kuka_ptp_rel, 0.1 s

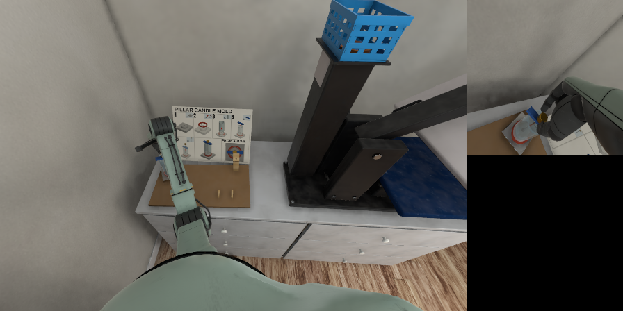R joints 3 35 90 8 -88 -11, 766 8 177, 1 0 -100, 99 17 1, 13, tips 16 34 149, 24 78 150, 9 54 83, -14 50 74. Torso joints 597. Base. Camera 100 -35 814, 59 -29 -75, -44 -90 0

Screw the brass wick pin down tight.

GRIP(3.6)
SET_thumb({thumb_x -3.4, thumb_y 3.2, thumb_z -0.5})
SET_index({index_x 3.0, index_y -3.0, index_z -0.4})
